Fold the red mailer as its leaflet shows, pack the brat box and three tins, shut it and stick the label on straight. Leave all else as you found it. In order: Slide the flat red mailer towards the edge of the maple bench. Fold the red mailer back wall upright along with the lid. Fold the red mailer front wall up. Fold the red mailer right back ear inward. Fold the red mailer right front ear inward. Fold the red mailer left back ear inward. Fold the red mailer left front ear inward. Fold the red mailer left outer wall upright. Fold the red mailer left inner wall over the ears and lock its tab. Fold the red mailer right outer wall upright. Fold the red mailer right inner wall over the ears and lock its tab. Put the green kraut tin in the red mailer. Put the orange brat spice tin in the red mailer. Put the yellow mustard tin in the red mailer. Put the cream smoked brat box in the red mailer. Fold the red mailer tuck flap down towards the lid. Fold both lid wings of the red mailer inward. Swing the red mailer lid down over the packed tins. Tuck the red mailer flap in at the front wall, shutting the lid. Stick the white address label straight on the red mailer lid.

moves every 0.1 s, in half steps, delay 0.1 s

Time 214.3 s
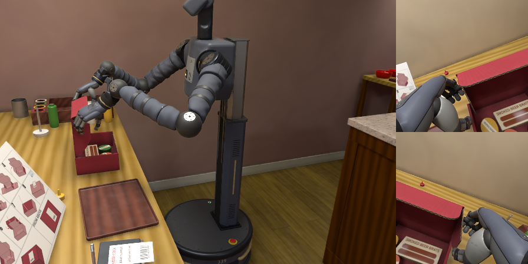C523 R372626624503594466404493472043t514518624i519579624m504572625r488572622l473573609e426620712 L394626563481594528592507539044t513483624i519421624m504428625r488427622l473426609e496606525

R503500495499484501500i500505501r500506500 L498500504500516500500i500496500r500495500l500494500
R490502528497482500500t501496500i499503501m500505500r500505500l500505500 L509500471500518503500t500504500i500494500m500494500r500494500l500494500
R476500548494478505500t500490500i500509500m500511500r500511500l500510500 L512500450499522508500t500510500i501488500m500489500r500489500l501492500
R469500549489478512500t500490500i500509500r500510500 L506500444500522516500i501487500r500490500
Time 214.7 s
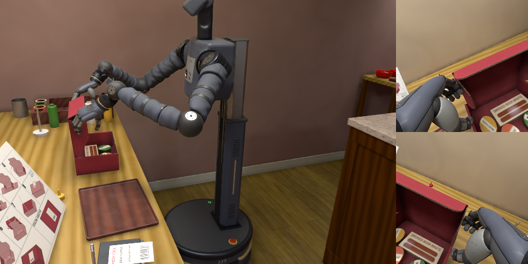C523 R371626625507593465408492461052t515515625i517586624m504579625r488579622l473582610e426619713 L394626561483594531596508527052t515485624i518416624m504421625r488420622l472418609e497605524

R465500533483480517500i502504500 L495498451503520524500i502490500
R466498516479480521500i502497501l500501500 L485498465504520529500i502502501l500499500
R470500508476480521500i503495501 L479498473505520530500i502507501l499498500
R470498505475480517500 L477498477508520530500t500501500
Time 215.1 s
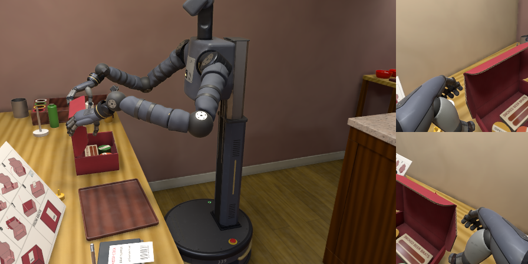C523 R363625631500589454418474449068t515506625i519590625m504587625r488588622l473589609e429620723 L392625552472589536596526512068t515493624i521407625m504412625r488412622l473412609e506604521

R469500501475478511500 L477500480513520526500l500499500
R469498498474478507500 L474500483514522522500
R471498494473476505500 L473498484516524521500
R469498492473476505500 L472498487517526519500
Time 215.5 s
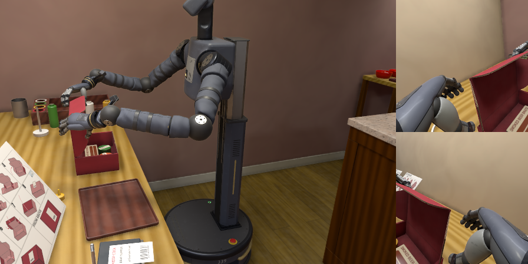C523 R357625630503578438430458443067t515506625i521588625m504587625r488588622l473590609e430621724 L386625548463579549590543501067t515494624i521412625m504412625r488412622l473410609e505608523

R469498492474476504500 L474498488517526519500
R474498491476476503500 L475496490517524519500
R481498493480480504500 L479498492515518516500
R486498496486486505500 L485500495509514510500
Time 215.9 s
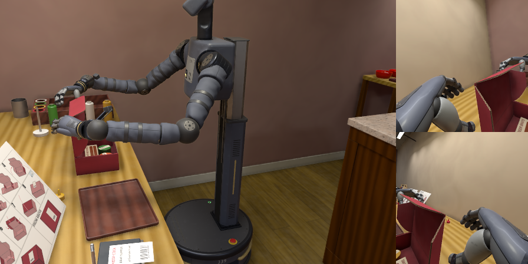C523 R351624628513565426441445441067t515506625i521588625m504587625r488588622l473590609e427621715 L381624546463565566583555491067t515494624i521412625m504412625r488412622l473410609e494614531

L493498498504508507500
R500498500497498500500
hold
hold
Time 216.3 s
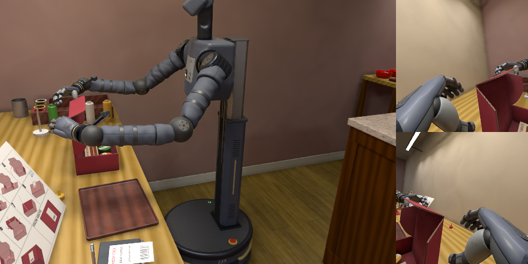C523 R350623628516561423445441441067t515506625i521588625m504587625r488588622l473590609e425619710 L379624546463562570580560489067t515494624i521412625m504412625r488412622l473410609e488615534

R512500487501502501500 L498500513500502497500
R524502476500504500500 L497502527
R530504468500504500500 L504504534500502500500
R530504468t500503500i500496500m500496500r500496500l500496500e512514505 L513508536t500496500i500505500m500504500r500504500l500503500e520512498
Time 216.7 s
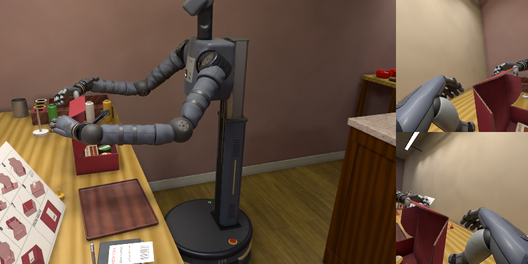C523 R352624625515562423444441442067t515506625i521588625m504587625r488588622l473590609e427622710 L379624548465562570580559488067t515494624i521412625m504412625r488412622l473410609e488615535

R536506471499500501500t500504500i500495500 L518508535501500504500t500495500i500504500m500501500r500505500l500504500e528516499
R540508478497500503500t500504500 L520510535501500507500t501483499i499509500m500504500
R545512482494500505500t501504500i500498500 L520508538501500510500t501496500i500503500m500501500
R544510480491500508500t501515499i500492500m500496500r500499500 L519506539501500510500t501502500i500499500m500502500
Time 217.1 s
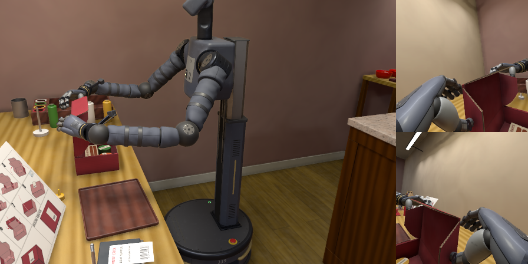C523 R360625619513561422444440443060t514509625i521583625m504584625r488584622l473586609e431625711 L382626556463561570578561488056t514487624i521418625m504415625r488416622l473414609e494619535

R536506474t502524497i500487499m500492499 L511504536t501506500
R523502472t501498500i500502500m500501500 L500502530t501505500
R511500479t502490500i501507500 L497502518501500501500
Rt502486500i501508500m500504500 Lt502502500
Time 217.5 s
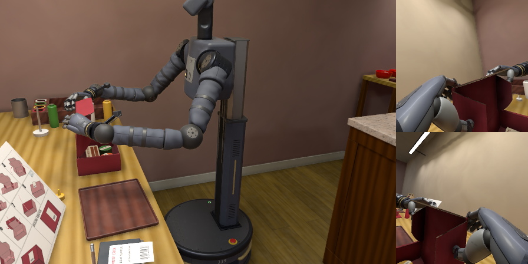C523 R367626614511559420446436445047t513518624i521579625m504581625r488584622l473586609e436630711 L384626564461559570576564488059t514491624i521417625m504417625r488417622l473414609e498623537

R503502497499500501500t503491500i500502500m500501500
R501500499t502494500 Lt502499500
L499500501t502498501
Rt502499501
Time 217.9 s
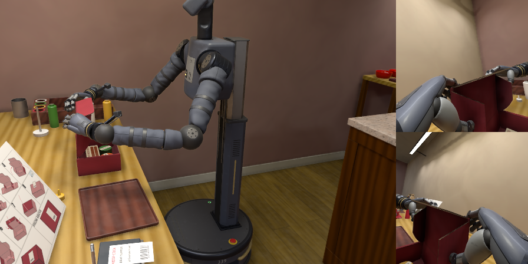C523 R368626613511558420447435446062t514506624i521583625m504583625r488584622l473586609e436631710 L384626564460559570575565488060t514492624i521417625m504417625r488417622l473414609e498623537

Rt502501501 Lt502497501
Rt502502501
Rt502503500 Lt502497500
Rt502503500
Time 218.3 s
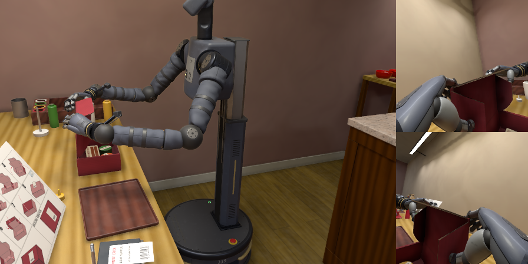C523 R368626613511558420447435446061t515507625i521583625m504583625r488584622l473586609e436630710 L384626564460559571575565488059t515491625i521417625m504417625r488417622l473414609e498623537

R503502500t501498500i500497500m500497500r500497500l500496500 L501500501t501501500i500504500m500503500r500503500l500504500
R511506506499498501500i500495500m500495500r500495500l500494500 L512504505501500501500t500502500i500506500m500505500r500505500l500506500
R522512510497498503500t500498500i500495500m500495500r500495500 L527510506501498504500m500505500r500505500
R530518513497498503500t501509500m500499500 L536516511501496504500t500496500i500501500m500499500r500504500l500503500
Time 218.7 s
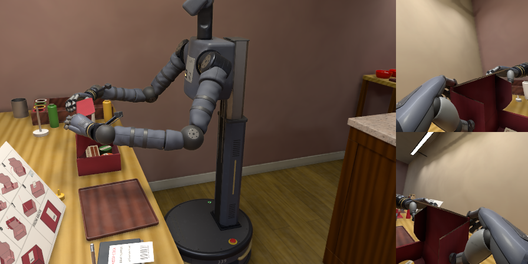C523 R369627614511558419448434445058t515507625i521580625m504579625r488580622l473581609e437631711 L386627564460558571575565489056t515492625i521421625m504420625r488420622l473419609e499624537

R533522513500498500500t501511500r500497500l500498500 L540520512t501492500i500501500m500499500l500502500
R532526512503498495500t501512499i500496499m500499499r500496500l500497500 L536526514499498496500t502491500i500503500m499500500r500503500l500503500
R529530509506498492500t501510499i500493499m500497499r500495500l500495500 L530532513498500489500i500506500m500502500r500503500
R522530510509500492500t501508499i500491499m500496500r500496500l500495500 L524532509499500487500t500496500i500507500m500504500r500504500l500503500
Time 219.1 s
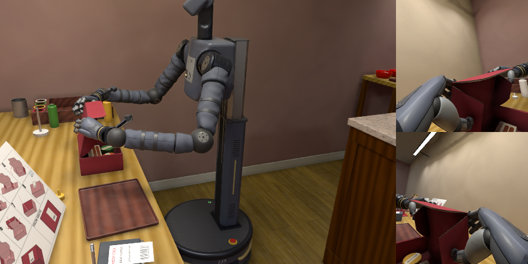C523 R376632617513559420448436444048t515516624i521579625m504578625r488575622l473578609e442634715 L394632567459559569576565490049t515485625i521421625m504420625r488424622l473423609e508627537

R515526511509500492500i500491499m500496500r500496500 L520528504499500487500t500496500i500507500m500504500r500504500l500504500e519492486
R509516508t501506499m500496500r500497500l500497500 L513518502t500495499i500508499m500504500r500504500l500504500e511492488
Rt500507500i500493500m500496500r500497500l500497500 Lt500493499m500504500r500503500l500504500
Rr500497500l500497500 Lt501492499i499508499m500504500r500503500l500503500
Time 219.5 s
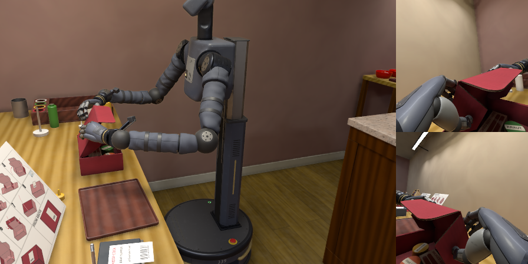C523 R379636619516562423445441441040t515519624i521575625m504573625r488571622l473573609e444635718 L398636568463562569580559490043t515483624i521425625m504425625r488429622l472427609e512626535

Ri500492499m500498500r500497500l500497500 Lt501492499
Rt501504499m500498500r500497500l500496500 Lt501495499r500502500l500502500
Ri499493499r500497500 Lm500501500r500502500l500502500
R501502499501500499500t501502500i499495500 Lt500499500i500505500
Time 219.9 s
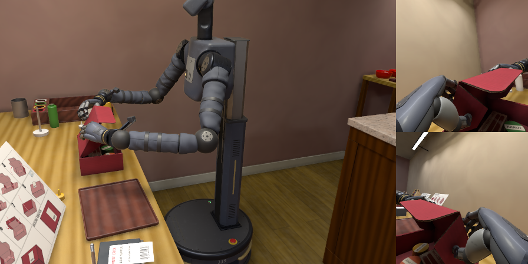C523 R379636619516562423445441441036t514521624i522574625m504570625r488567622l473568609e444635718 L398636568463562569580559490037t515479624i521426625m504429625r488432622l472430609e512626535

R510506505510504502500t500501500i500498500m500501500r500501500l500501500 L512504492495496497500i500504500m500499500
R521512511518506505500t500500501i500501500r500502500l500502500 L526510485489492494500t500499500i500503500m500499500
R521516508522500510500t500498500i500502500m500503500r500504500l500504500 L529512485481496493500t500499500i500501500
R513516502526492514500t501497500i500503500m500503500r500504500l500505500 L522514491473504494500i500500499r500499500l500499500
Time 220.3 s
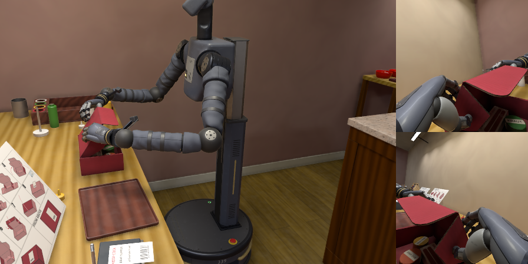C523 R381638621513569428445445437038t514520624i521576626m504571625r488567622l473569609e444634722 L401638566463567564582556489039t515481624i521426626m504428625r488433622l472431609e516624533

R504518499529488515500t501495500i500503500m500504500r500505500l500505500 L510518496468510494500t501501500i500499500m500499500r500498500l500498500
R503520497529488515500t501494500i500505499m500507500r500512500l500511500 L503522500466514492500t501503500i500499500m500497500r500496500l500496500
R506518498529494515500r500510500 L502522506465510491500t500504500i500498500m500496500r500495500l500495500
R509516498529502515500i500503500 L505520509465500491500t500506500i499497499m500493500r500488500l501490500
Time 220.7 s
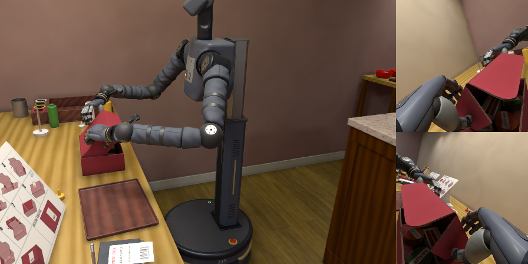C523 R383643621509583445456454423049t515515624i522581625m504578625r488577622l473579609e440630724 L403642564471582549583547471044t515483624i521422626m504426625r488430622l472428609e516618528

R509514498528506513500i499502500 L506518510466494492500t500503500i499498499
R509512498525508513500m500501500l499501500 L505518509469492492500l500493500
R504508499516506510500i499500500 L502512506480494496500
Ri500499500 L501506501493496498500
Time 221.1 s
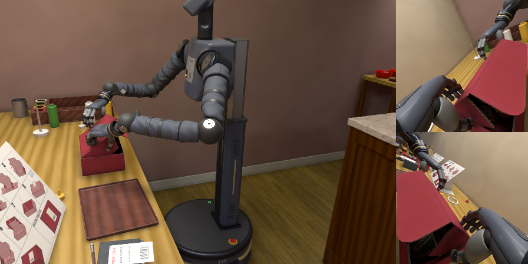C523 R384646621498593462457465417054t515513624i521584625m504580625r488581622l473583609e437628724 L405646565474593527587535464053t515487624i520418625m504420625r488419622l473418609e515612524

Ri500498500 L500504500
Li501503501
Rt500503500i500499500m500498500r500498500l500497500
R500484506t500511500m500490500r500489500l500489500
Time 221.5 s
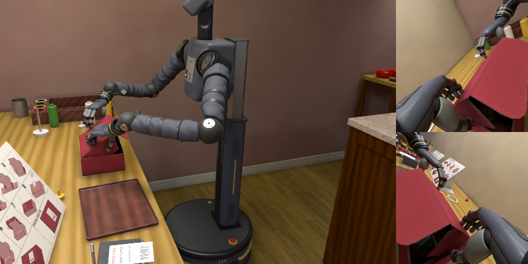C523 R384646621497593463457466417053t515513624i521583625m504580625r488581622l472583609e437628724 L405646565474593526587535465053t515487624i521418625m504420625r488419622l472417609e515611523

R499462511t500507499i500496500m500499500r500496500l500496500 Li500503500
R506436513500502503500t501517497i500488500m500497500r500497500l500498500 Li500503500
R518418508500504506500t500503500i500495500m500495500r500495500l500495500 Li500503500
R539424484501506513500t500507501i500490500m500489500r500488500l500488500 Li500503500
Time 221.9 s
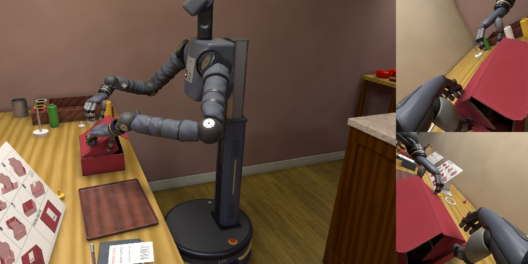C523 R385636624496593463456465417033t515527623i521575625m504575625r488574622l472576609e436626726 L405646565474593526587535465052t515487624i521419625m504420625r488419622l472417609e515611523

R559442458499508520500t500505501i500489500m500489500r500488500l500488500
R577466442493510522500t500507500i500489500m500490500r500494500l500495500 Li500503500
R586488440489514521500t500502500i500493500m500495500r500496500l500496500 Li500504500
R589506443483516517500t500502500i500495500m500497500 L500504500501502501500
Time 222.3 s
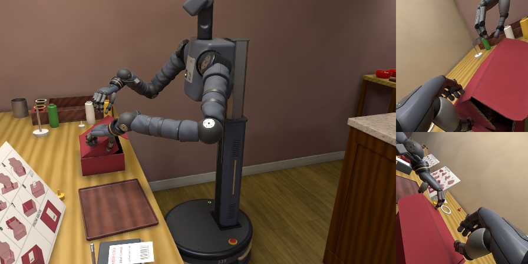C523 R398625615480590461456456421015t515533624i521564625m504561625r488562622l472564609e437628722 L405646565474593526587535465052t515487624i521419625m504420625r488419622l472417609e515611523

R587516445478516517500t500503499i500498499 L499506499503502503500i499504500
R586526446476518516500t501514496i500493498m500496499 L499506496
R584530444479520516500t499500500i501500500m500499500
R580534440484524515500t501508498i500495499m500498499 L499504499501500499500
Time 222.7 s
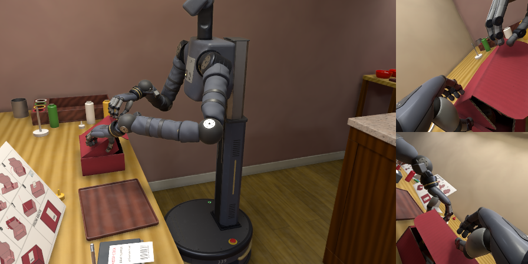C523 R417629602464580451452440436002t516540622i521558624m504558625r488560622l472562609e457644711 L405647565472592527586536464052t515487624i521419625m504420625r488419622l472417609e515612523

R575538437485528513500t499494502i500503501m500501501
R559544434489524512500i500501501e633510436
R541548435492516509500i500502501m500502501e564498454 L499504499500500500500
R512544450495508507500m500501500e499498474 L497504500
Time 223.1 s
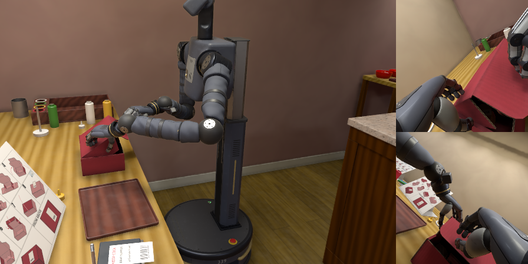C523 R431637588449571451448430451008t515536624i521559625m504559625r488560622l472562609e489651696 L405647565472592528586536465052t515487624i521419626m504420625r488419622l472417609e515612524

R485538471e462500491
R470528484e446498499
R465522488e453498499
R465516488e466496492
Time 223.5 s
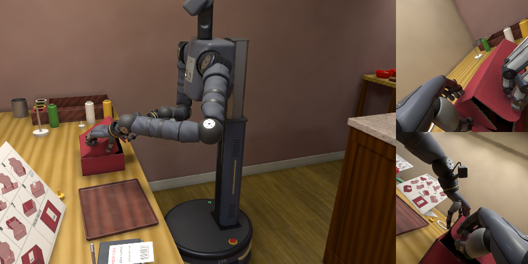C523 R428644582447569452449428453010t515535624i521559625m504560625r488558621l472562609e485650693 L405647565472592527586536464052t515487624i521420626m504420625r488419622l472417609e515612524

R467510489r499503501e465496494
R478504493r499504501e470496497
Rr499505501e483498499
R496500501r499506502
